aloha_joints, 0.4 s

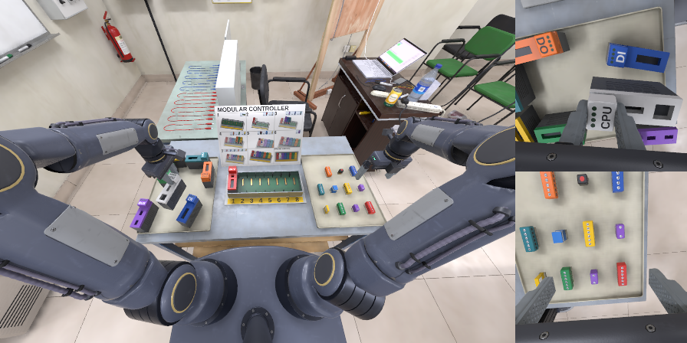R joints 24 18 -9 93 -16 59 -25, 400 -465 180, 0 0 -100, 0 -100 0, 110. L joints -7 15 -17 107 -19 57 75, 412 300 195, 0 0 -100, -96 28 0, 29. Torso joints 526. Base. Head -2 54. Camera 45 -3 730, 58 -2 -81, -4 -100 0
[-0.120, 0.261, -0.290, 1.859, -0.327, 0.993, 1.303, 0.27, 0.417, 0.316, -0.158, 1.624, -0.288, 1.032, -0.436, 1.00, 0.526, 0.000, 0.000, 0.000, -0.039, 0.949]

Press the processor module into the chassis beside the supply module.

[-0.311, 0.417, -0.196, 1.719, -0.312, 1.078, 1.689, 0.00, 0.417, 0.315, -0.158, 1.624, -0.287, 1.035, -0.437, 1.00, 0.526, 0.000, 0.000, 0.000, -0.038, 0.949]
